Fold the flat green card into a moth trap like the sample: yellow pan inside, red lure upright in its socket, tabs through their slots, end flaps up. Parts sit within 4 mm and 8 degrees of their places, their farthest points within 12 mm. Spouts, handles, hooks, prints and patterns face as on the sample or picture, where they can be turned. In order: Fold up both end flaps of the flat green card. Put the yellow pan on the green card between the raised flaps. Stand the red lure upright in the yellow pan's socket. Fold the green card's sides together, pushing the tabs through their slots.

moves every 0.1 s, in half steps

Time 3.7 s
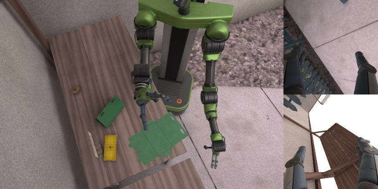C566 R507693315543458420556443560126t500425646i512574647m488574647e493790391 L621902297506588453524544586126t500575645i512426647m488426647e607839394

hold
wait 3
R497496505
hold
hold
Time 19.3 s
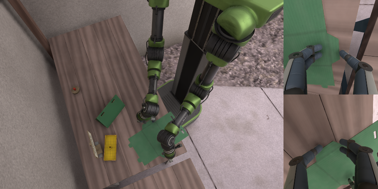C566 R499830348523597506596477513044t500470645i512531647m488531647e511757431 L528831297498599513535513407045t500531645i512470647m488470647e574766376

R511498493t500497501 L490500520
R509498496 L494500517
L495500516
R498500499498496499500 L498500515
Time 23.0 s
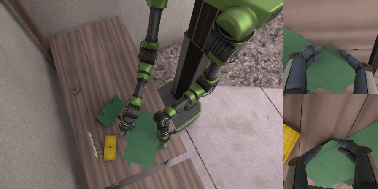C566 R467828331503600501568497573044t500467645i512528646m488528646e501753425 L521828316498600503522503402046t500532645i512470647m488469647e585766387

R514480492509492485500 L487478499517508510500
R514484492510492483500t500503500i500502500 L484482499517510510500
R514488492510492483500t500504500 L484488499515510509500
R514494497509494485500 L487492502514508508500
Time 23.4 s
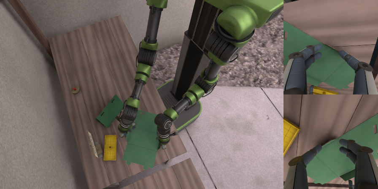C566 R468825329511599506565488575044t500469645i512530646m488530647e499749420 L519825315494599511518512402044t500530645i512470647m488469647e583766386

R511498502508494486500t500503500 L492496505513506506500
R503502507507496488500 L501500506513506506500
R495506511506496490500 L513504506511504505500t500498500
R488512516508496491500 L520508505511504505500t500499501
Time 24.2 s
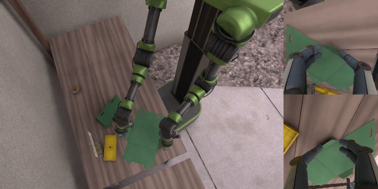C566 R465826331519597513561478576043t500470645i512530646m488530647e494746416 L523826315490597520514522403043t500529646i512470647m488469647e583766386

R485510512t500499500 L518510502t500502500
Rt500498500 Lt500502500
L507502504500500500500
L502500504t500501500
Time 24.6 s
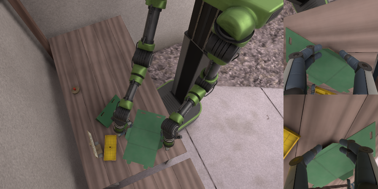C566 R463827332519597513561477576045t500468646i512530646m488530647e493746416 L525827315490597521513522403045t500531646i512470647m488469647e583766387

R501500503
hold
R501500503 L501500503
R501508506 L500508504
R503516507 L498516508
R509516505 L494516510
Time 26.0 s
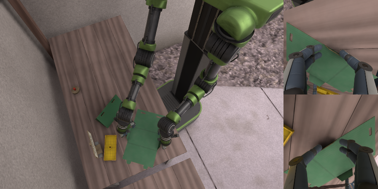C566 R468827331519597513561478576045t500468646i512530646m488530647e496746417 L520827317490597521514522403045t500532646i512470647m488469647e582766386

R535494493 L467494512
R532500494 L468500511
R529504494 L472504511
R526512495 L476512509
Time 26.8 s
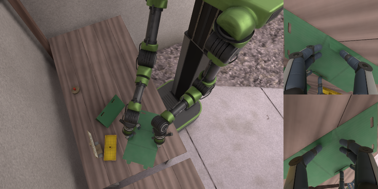C566 R477829329519597513561478576044t500469645i512530646m488530647e499746415 L512829319490597521514522403045t500531645i512470647m488469647e579766382

R503504502 L498504503
R501498503 L501500503
R497494505t500499501 L503494502
R490486505 L512488500
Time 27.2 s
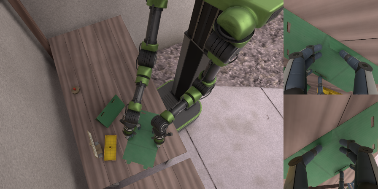C566 R477829329519597513561478576044t500469645i512530646m488530647e499746415 L511829319490597521514522403045t500531645i512470647m488469647e579766382

R483480508t500499501 L517482499
R477478511 L525480497t500501500
R471482513 L531480496
R467482512 L535480493
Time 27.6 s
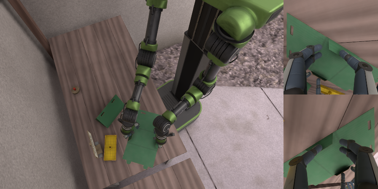C566 R474826330519597513561478576045t500468646i512530646m488530647e498747417 L515827319490597521513522403045t500532645i512470647m488469647e581766384

R465480511 L535480493
R474484508 L526486495
hold
hold
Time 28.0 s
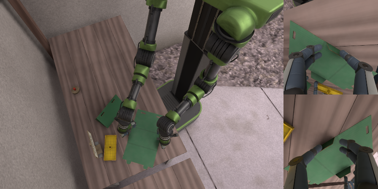C566 R469824331519597513561477576045t500468646i512530646m488530647e496747417 L519824317490597521513523403046t500532645i512470647m488469647e582766386

hold
hold
hold
R493488507 L497494501
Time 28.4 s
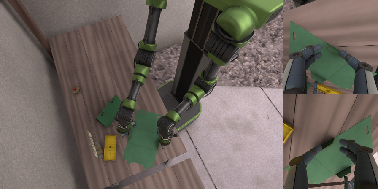C566 R469824331519597513561477576045t500468646i512530646m488530647e496747417 L519824317490597521513522403046t500532645i512470647m488469647e582766386

R484476514 L493490500
R467452527496502502500 L482482496498500499500
R452432541495504504500 L471476494497502501500
R433418555494508506500 L456472492496504500500
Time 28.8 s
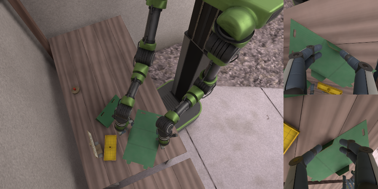C566 R465818334519598512562479576045t500468646i512530646m488530647e496750422 L517822316490597521513522403046t500532645i512470647m488469647e581766384

R421412564494510506500 L446474493496506500500
R411416572494514506500t500504499i500497500m500497500 L434476490494508499500t500496499i500503499m500503499
R405424575494516506500t500503500i500498500m500498500 L426482490493510500500t500498500i500502500m500502500
R398436578496520507500t500505499i500497499m500496499 L419486490493512500500t500496499i500504499m500503499
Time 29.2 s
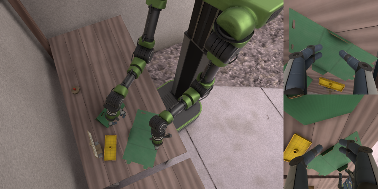C566 R451805344516598507568484572041t500470645i512529646m488529647e493754430 L507819314492598518509519402042t500530645i512471646m488471646e575766379

R394448581496522507500t500502500i500497500m500497500 L412490491493516500500t500498500i500502500m500502500
R391460586496524507500t500503500 L409494491493518500500t500497500i500502500m500502500
R390470587496528507500t500507498i500494499m500494499 L407496490492520502500t500492498i500506499m500506499
R387480588498530508500t500502500i500499500m500499500 L405496491492520502500t500499500i500501500m500501500
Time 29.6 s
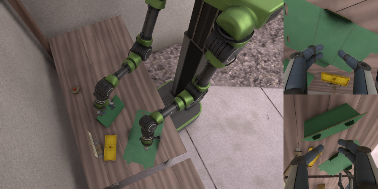C566 R434798357513599502577488563034t500474645i512526646m488525646e490756436 L493818313493599515500515401035t500526645i512474646m488474646e567765373

R387490588496532510500t500505499i500496499m500496499 L405496491491520504500t500495499i500505499m500504499
R387498588498532511500t500499501i500500501m500500501 L406496489491520504500t500501501i500500501m500499501
R387506588498532511500t500504499i500496499m500496499 L409496488489522503500t500496500i500503500m500503500
R388514586499532509500t500499501i500501501m500500501 L409496488489522503500t500501501i500499501m500499501
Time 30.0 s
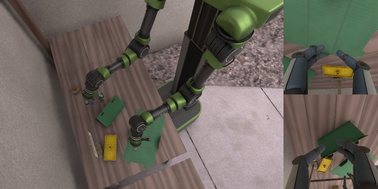C566 R416797371509600499587493548029t500477644i512523646m488523646e485757441 L478817311493599511489510401030t500523644i512477646m488475646e557763368

R388522586499532509500t500498501i500500501 L409496488491522504500t500496499i500503499m500504499
R389530585498532508500i500501501 L410496489491520504500t500503501i500499501m500500501
R389536585499532509500t500501500i500498500m500498500 L413496489490520505500t500501501i500501501m500502501
R392542584500530507500t500503499m500497499 L413498489490520505500t500499500i500501500m500501500
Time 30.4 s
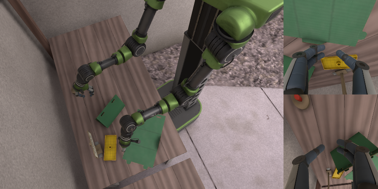C566 R397802384504600497595497532030t500476645i512523647m488523647e480756445 L463817309493600507477505403030t500523645i512477647m488477647e547760364

R393546582500528507500t500502500m500498500 L416500488490520505500t500501500i500501500m500501500
R396548582500528507500t500503499i500497499m500497499 L416502488492518505500t500500501
R397548580500526507500t500499500i500500501m500501500 L417504489492518505500t500501501
R401544578501524506500t500500501i500499500m500501500 L420508489495516504500
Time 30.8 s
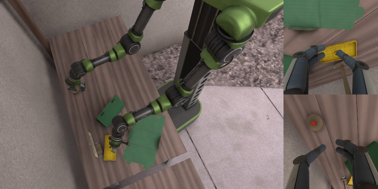C566 R380809397500600496599500517024t500479645i512521646m488520646e472752446 L449818306491600503467500406029t500523646i512478647m488478646e537755361

R407540572501520506500t500499501m500501501 L426510490495514504500
R427530558500516504500 L441510492495510504500
R449518541 L459508494
R473508525501506503500
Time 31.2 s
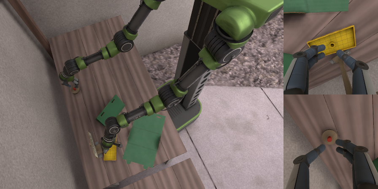C566 R366815407498600497600502507026t500478645i512521646m488521647e463747447 L438820305490599501461497408029t500523646i512478647m488478646e529749358

L494500499
hold
hold
hold
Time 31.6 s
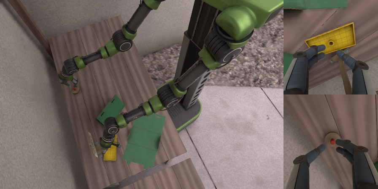C566 R365816409498600497600503506026t500478645i512521646m488521647e462746447 L437820305489599500461496408029t500523646i512478647m488478646e527748357

hold
hold
R504498498 L503498499
L504500498
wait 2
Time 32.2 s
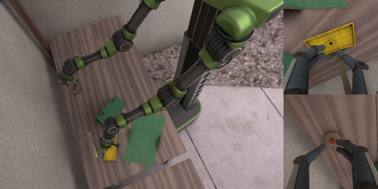C566 R365816408498600497600503506026t500478645i512521646m488521647e462746447 L437820304489599500461496408029t500523646i512478647m488478646e527748357

hold
hold
R503500499 L504504500
R504504498 L504510500
R506520494 L507516500
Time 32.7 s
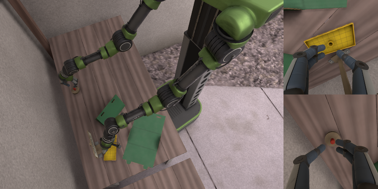C566 R365816408498600497600503506026t500478645i512521646m488521647e462746447 L437821304489599500461496408029t500523646i512478647m488478646e527748357

R505536491 L507520497
R505544491 L505534496
R505544491 L501544494
R503534495 L500544496
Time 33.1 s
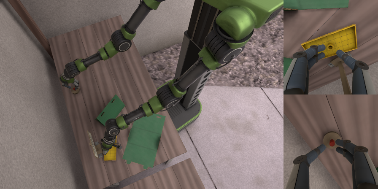C566 R365823407498600497600502506026t500478645i512521646m488521647e460745446 L438826304489599500461496408029t500523646i512478647m488478646e526747356

R504526498m500499500 L502534497
R504514500t500504499i500498500m500496499 L503520499
R504508500t500503500i500497500m500496500 L504510500t500495500i500504500m500504500
Rt500505500i500496500m500495500 L502504501t500494500i500505500m500505500
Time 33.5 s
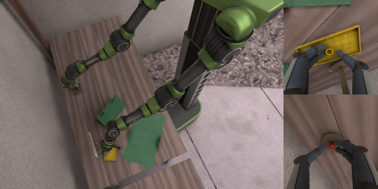C566 R365826406498600497600503506021t500480645i512519646m488518646e459743445 L438831303490599500461496408027t500523646i512479647m488478647e524745355

R502502501t500504500i500496500m500495500 Lt500494500i500505500
R502500501t500504500i500496500m500495500 L502502501t500494500i500505500m500505500
Rt500505500i500496500m500495500 Lt500494500i500505500m500505500
Ri500496500m500495500 Lt500494500i500500501m500505500
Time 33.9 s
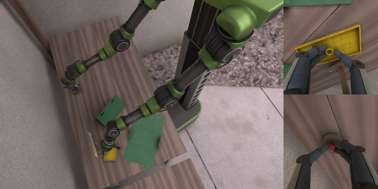C566 R365827406498600497600503506012t500485645i512515646m488513647e458743445 L437831303489599500461496408015t500515646i512483646m488484647e523744355

Rt500504500i500496500m500495500 Lt500499500i500499500m500505500
Ri500496500m500497500 L504502500m500505500
Rt500499500i500495500m500500499 Lt500496498i500502499m500501499
Rt500504498i500498499m500496498 L504500500t500491497i500505499m500503498
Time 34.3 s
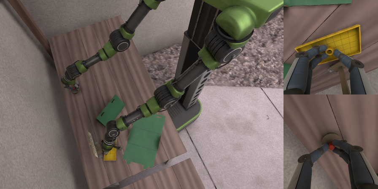C566 R365827406498600497600503506008t500487646i512512647m488511647e458743445 L437831303489599500461496408012t500514646i512483646m488487647e523744355

R503494499t500508497i500496498m500493497 L504498500t500488495i500508498m500506497
R503486499 L504490500t500487495i500509498m500508497
R504476500i500495498 L506480501
R503464502 L505464503i500509497
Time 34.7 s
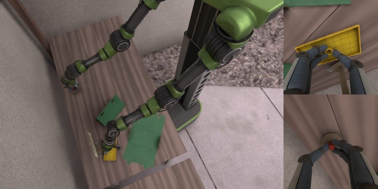C566 R365826406498600497600503506005t500488645i512512647m488510646e459744445 L437830303490599501461496408010t500512645i512483647m488487646e524745355

R503452502 L503452502t500490496i500510497
R503448502 L502446501
R504452500 L503452502
R503466499 L503466499
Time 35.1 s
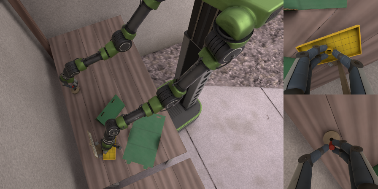C566 R365818406497600497600503506005t500488645i512512647m488510646e461746446 L438823303489599500461496408010t500512645i512483647m488487646e527747356

hold
L503492499
hold
R503496502
hold
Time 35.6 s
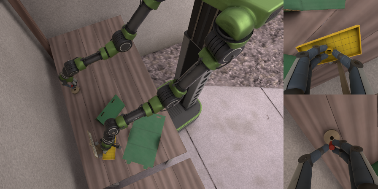C566 R365816406498600497600503506005t500488645i512512647m488510646e462746446 L438821303489599500461496408010t500512645i512483647m488487646e527748357

hold
hold
R513494494 L508498502500498500500
R529490487500498500500 L516496505500496500500
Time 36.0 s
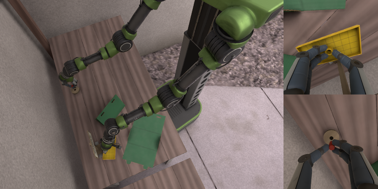C566 R366816406498600497600503506005t500488645i512512647m488510646e462746446 L438821303489599500461496408010t500512645i512483647m488487646e527748357

R557482472 L533494508500492500500
R583472460498494499500 L545492511500488500500
R604460449498492499500 L557490514500480500500
R617450443497490498500t500507497i500494497 L561488516499474497500
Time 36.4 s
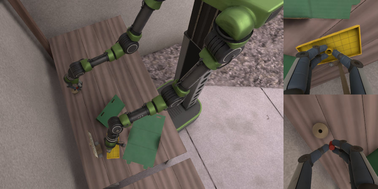C566 R376813401498600497600503509005t500488645i512512647m488510646e471752447 L443820305489599500466496406010t500512645i512483647m488487646e533752359

R621442441497490498500t500508497i500493497m500493498 L562486517499466497500
R621438441497488498500t500509496i500492496 L560484518500462496500
R619434439498486496500i500492497m500492497 L560484518500458496500
R618432441498484496500 L558480517500456496500
